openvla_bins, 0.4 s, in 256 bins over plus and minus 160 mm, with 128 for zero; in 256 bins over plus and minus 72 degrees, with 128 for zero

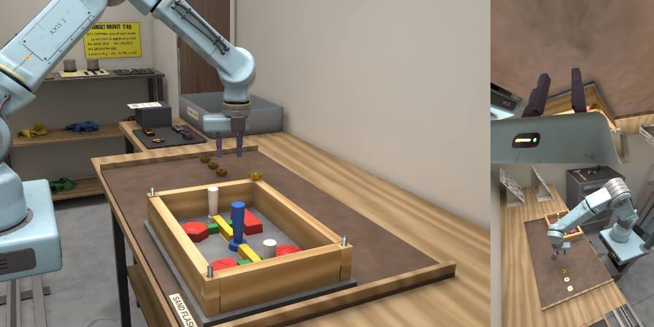R -21 -29 1155, -1 95 32, 99 -2 11, 35. Base. Camera 445, 1 -95 -32

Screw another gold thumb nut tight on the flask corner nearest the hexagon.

110 122 185 129 57 104 124 128 128 128
